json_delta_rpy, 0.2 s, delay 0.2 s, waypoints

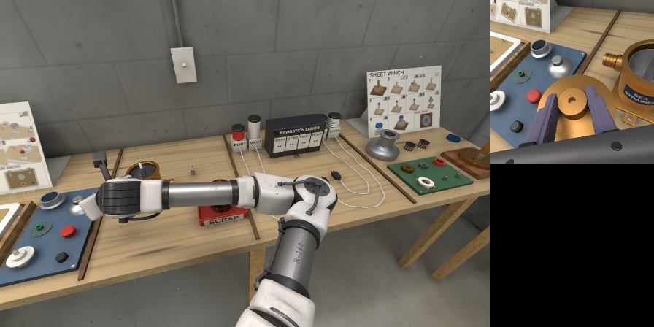R 730 207 147, 69 46 -56, 56 -83 0, 35. Base. Head -18 39. Camera 252 -26 571, 74 -23 -63, -30 -95 0

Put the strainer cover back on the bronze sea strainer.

{"arm": {"position": {"x": 60.7, "y": -40.3, "z": 40.0}, "rotation": {"roll": 0.5, "pitch": -0.3, "yaw": -13.6}, "grip": 0.22}, "base": {"forward": -0.3, "left": -0.6, "turn_left": 0.0}}
